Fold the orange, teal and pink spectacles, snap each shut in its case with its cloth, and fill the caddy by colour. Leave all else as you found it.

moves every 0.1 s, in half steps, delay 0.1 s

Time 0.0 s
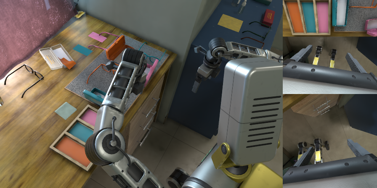C552 R588706431500600500568500574110e659666426 L506689389500600500567500574110e491646319

hold
B504500495
B513500484
B526499468
R501502503 L501502503 B538498453
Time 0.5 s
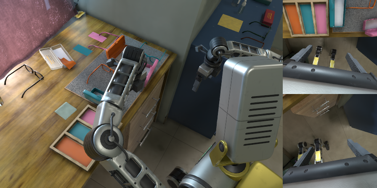C552 R589706433500600500570500572110e659666426 L506689394500600500570500572110e489646323

B547498441
B553497433
R500500500 L501500503 B556496429
B556496430
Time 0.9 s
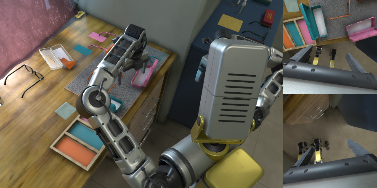C552 R598706449500600500583500556110e666667427 L509689428500600500583500556110e477645364

B551497435
B544498444
B534498456
L499500497 B523499471
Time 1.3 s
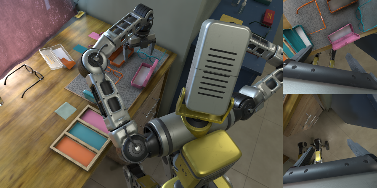C552 R608706460500600500591500541110e670667427 L516689455500600500591500541110e474646397

hold
R498498499 L497498498 B501500503
B499500516
B501500528
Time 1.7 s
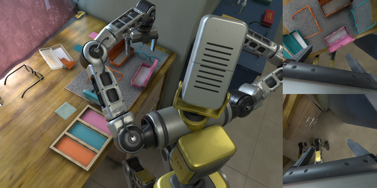C552 R608706462500600500592500539110e671667428 L516689457500600500592500540110e474646401

R497502501 L498502499 B503500540
R497500501 B503500550
L498500499 B504500559
B504501566
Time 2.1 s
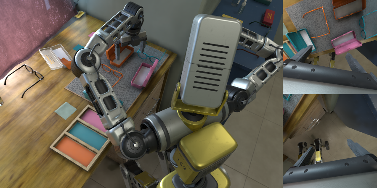C552 R594706468500600500586500551110e662666440 L503689451500600500586500551110e468646391

B504501572
R498500499 L498500499 B504500576
B504500579
B504500579
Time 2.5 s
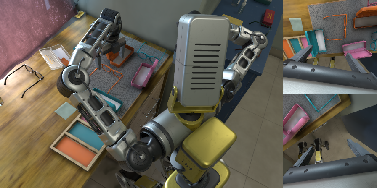C552 R563706473500600500571500571110e634666465 L480689435500600500571500571110e461646366

B504500576
B504500572
B504500566
B503501559
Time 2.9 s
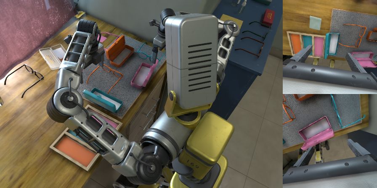C552 R540706473500600500556500583110e613666477 L465689418500600500556500583110e460646350

B502501550
L502500501 B502500540
R502500501 B502500528
L501500503 B501500516
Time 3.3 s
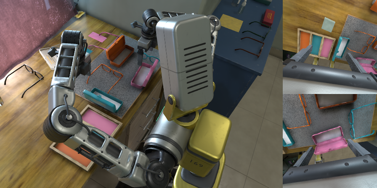C552 R522706469500600500543500590110e591666485 L456689404500600500543500590110e462646333

R502500501 L501500503
hold
R502500501 L502500501
hold
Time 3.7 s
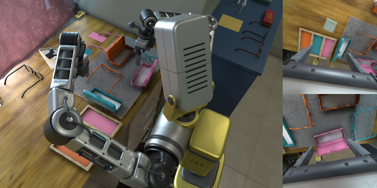C552 R521706468500600500542500591110e590666485 L456689404500600500542500591110e462646333

hold
hold
R482502502502502501460 L501506484
R459506504504506505460e473486504 L499514464
R429512507506512509460 L497526434
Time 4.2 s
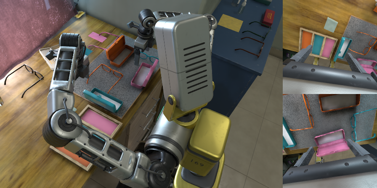C552 R519707469499600501543500590092e589665485 L456690401500600500542500591110e461646331

R404516509510514511460 L500534412
R388516511513516513466 L501538398
R383516512512518515500e411458490 L502536401
R384518513511518516500e410464485 L501528425
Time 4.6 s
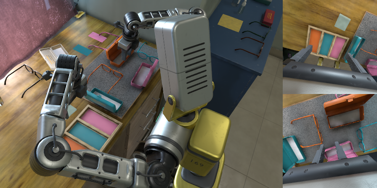C552 R495710471491599509555497584034e570656484 L456698380500600501542500591110e457650308

R383518515512518515500 L501518451
R383518515512518515500 L501510477
R383516512511516516500
R383516512511516516500
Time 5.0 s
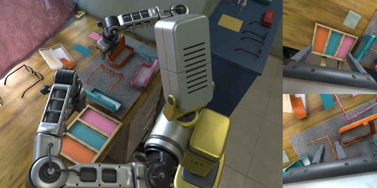C552 R473714474484597518564497577034e555653481 L456701373500600500542500591110e457652301

R381516514514518516500e406502458
R383516515514518516500e404504450
R383514515512518515500e406518446
R388518516512518515500
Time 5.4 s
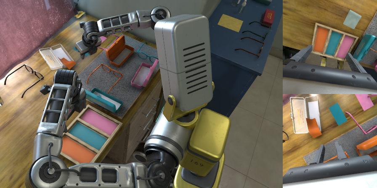C552 R445718477476592530575498566034e529655469 L456701373500600500542500591110e457652301

R397526512512516515500
R428528508510510511500
R458526506506506506500
R482514505 L500500500
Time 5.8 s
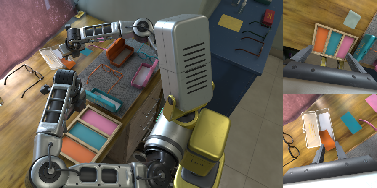C552 R430723478473589537580499560034e517661461 L456701373500600500542500591110e457652301

hold
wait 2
R500500500
hold
R500508500
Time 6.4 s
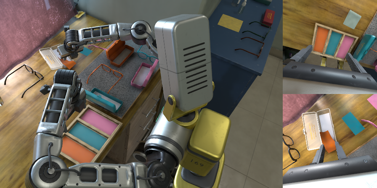C552 R429724478472588538580500559034e515663459 L456701373500600500542500591110e457652301

R498520499500502500500
R497534498
R497542498
R501540498
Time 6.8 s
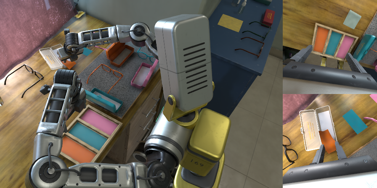C552 R428731478473588538581500559034e514667459 L456701373500600500542500591110e457652301

R500528500
R500516500
hold
hold
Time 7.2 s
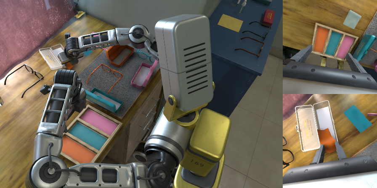C552 R428734478472588538581500559034e513668459 L456701373500600500542500591110e457652301

R502508501500500500490
hold
R499506502498500499497
hold
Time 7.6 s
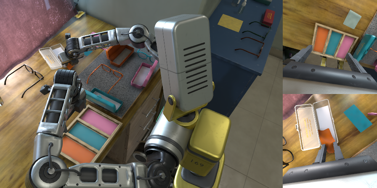C552 R428734478472588538581500559021e514668459 L456701373500600500542500591110e457652301

hold
hold
R500498500502500501492
R500498500
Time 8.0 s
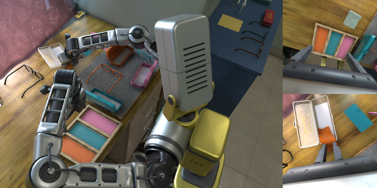C552 R428735478473588538581500559013e513669459 L456701373500600500542500591110e457652301

hold
hold
R500500500498500499493
R500500500498500499493
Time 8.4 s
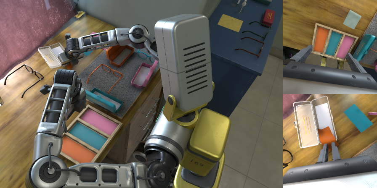C552 R428735478472588538581500559002e513668459 L456701373500600500542500591110e457652301

R500500500500500500495
hold
hold
R500500500
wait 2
R500492500
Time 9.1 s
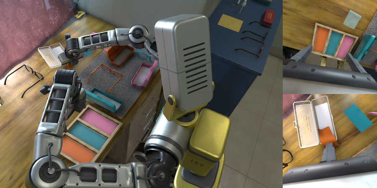C552 R428735478472588538581500559000e513669459 L456701373500600500542500591110e457652301

R500482500500500500540
R501478498500500500540
R502482497500500500540
R502490497500500500540
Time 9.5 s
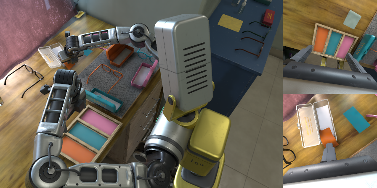C552 R428731478472588538581500559000e514667459 L456701373500600500542500591110e457652301

R501496498500500500540
R500500500500500500538
hold
hold
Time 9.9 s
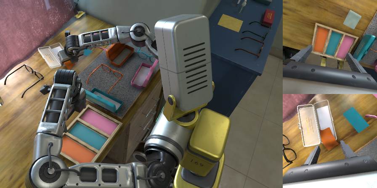C552 R429730477472588538581500559066e514666459 L456701373500600500542500591110e457652301

hold
R502506501493500496500
R503516502485500490500
R503530502483500486500
R503540502484500487500
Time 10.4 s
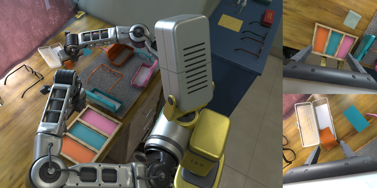C552 R429732478475591533581500559066e513668459 L456701373500600500542500591110e457652301

R502538501490500493500
R500528500497500498500
R500514500
hold
